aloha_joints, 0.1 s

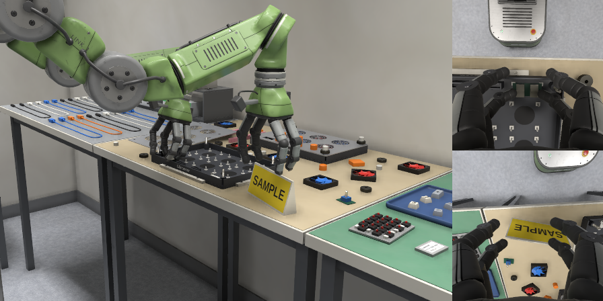R joints 19 -28 63 77 59 -147 -47, 408 -307 107, 0 0 -100, 4 100 0, 76, tips 18 -50 147, 18 42 147, -18 42 147, -18 -42 147. L joints -15 0 41 56 122 151 43, 434 82 33, -30 0 -95, 1 100 0, 54, tips 18 35 147, 18 -35 147, -18 -25 144, -18 24 143. Torso joints 758. Base. Camera -286 -959 382, 64 72 -26, 75 -66 1
[-0.264, -0.008, 0.721, 0.980, 2.136, 2.631, 0.758, 0.43, 0.018, 0.035, 0.147, 0.018, -0.035, 0.147, -0.018, -0.025, 0.144, -0.018, 0.024, 0.143, 0.324, -0.485, 1.096, 1.345, 1.032, -2.559, -0.827, 0.60, 0.018, -0.050, 0.147, 0.018, 0.042, 0.147, -0.018, 0.042, 0.147, -0.018, -0.042, 0.147, 0.758, 0.000, 0.000, 0.000]

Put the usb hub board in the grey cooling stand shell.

[-0.264, -0.008, 0.719, 0.979, 2.135, 2.631, 0.758, 0.43, 0.018, 0.035, 0.147, 0.018, -0.036, 0.147, -0.018, -0.031, 0.146, -0.018, 0.033, 0.146, 0.334, -0.383, 1.064, 1.263, 1.014, -2.536, -0.837, 0.45, 0.018, -0.041, 0.147, 0.018, 0.030, 0.147, -0.018, 0.030, 0.147, -0.018, -0.030, 0.147, 0.758, 0.000, 0.000, 0.000]
